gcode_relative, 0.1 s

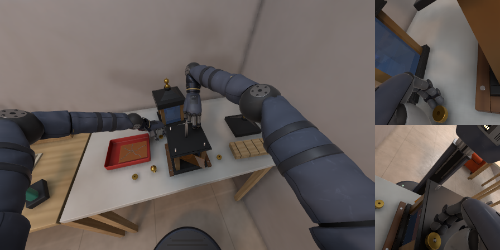R 560 -37 178, 0 0 -100, -100 2 0, 31, tips 15 23 124, 23 69 125, 6 69 125, -10 39 63, -21 38 56. L 613 159 15, 2 0 -100, -78 63 -2, 33, tips 15 -23 125, 23 -71 126, 6 -71 125, -10 -40 66, -22 -39 60. Base. Head 0 45. Camera 131 1 590, 71 0 -70, 0 -100 0

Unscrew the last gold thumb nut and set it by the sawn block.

T1 G91 G1 X-0.1 Y-0.8 Z-0.2 A-0.1 B-0.1 C-11.4 S30.8
T1 M100 (ring) 0.1 0.1 1.6
T2 G91 G1 X0.0 Y0.0 Z0.0 A0.0 B0.0 C0.0 S33.9
